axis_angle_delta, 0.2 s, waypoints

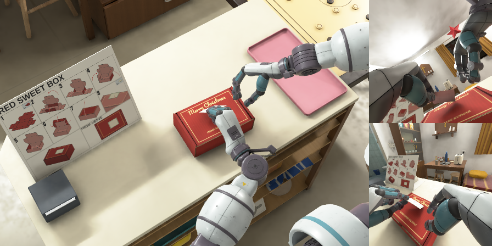R 675 -53 129, -15 55 -82, 96 27 0, 20, tips 21 37 153, 30 78 154, 6 78 154. L 677 74 141, 84 1 -55, -55 -1 -84, 0, tips 22 -50 153, 25 -65 155, 8 -56 78. Base. Camera -32 662 1627, 42 -29 -86, -55 -84 1

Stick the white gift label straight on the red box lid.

right position: 0.0 0.0 0.0; gripper: 2.1; thumb: 0.0 0.0 -0.1; index: 0.0 0.0 -0.1; middle: 0.0 0.0 0.0
left position: -0.4 0.1 -1.9; rotation: -0.01 1.00 0.00 4.1; thumb: 0.4 -1.1 -0.3; index: 0.2 1.1 -0.4; middle: 0.0 0.0 0.0
base: 0.0 0.0 0.0
